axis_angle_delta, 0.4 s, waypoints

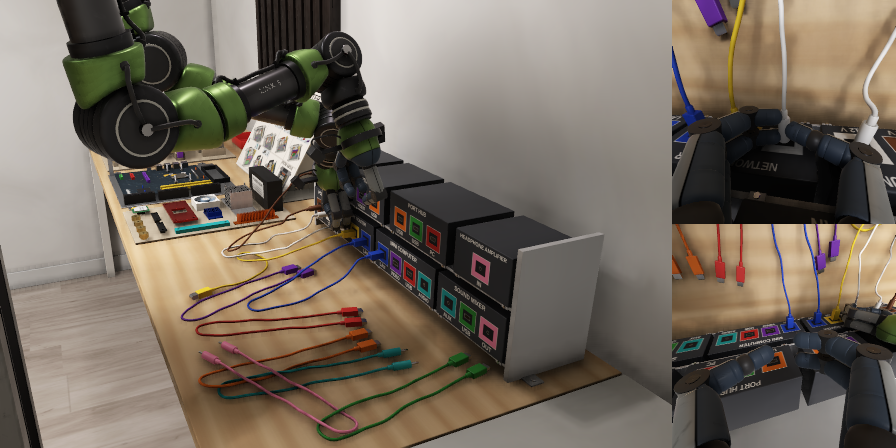R 511 -119 972, 21 24 -95, -5 97 23, 19, tips 0 -18 129, 12 18 131, -12 18 131. L 563 97 833, 7 -15 -99, 12 98 -14, 3, tips 0 10 127, 12 -10 130, -12 -10 130. Base. Camera 55 -998 1305, 39 85 -36, 91 -42 0

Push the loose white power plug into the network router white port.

right position: 0.0 0.0 0.0; rotation: -0.16 0.99 0.00 0.1; gripper: 1.9; thumb: 0.0 0.0 0.0; index: 0.0 0.0 0.0; middle: 0.0 0.1 0.0
left position: 1.4 -0.1 0.4; rotation: -0.52 0.83 -0.20 0.4; gripper: 0.0; thumb: 0.0 -1.4 -1.0; index: 0.0 1.4 -0.8; middle: 0.0 1.4 -0.8
base: 0.0 0.0 0.0
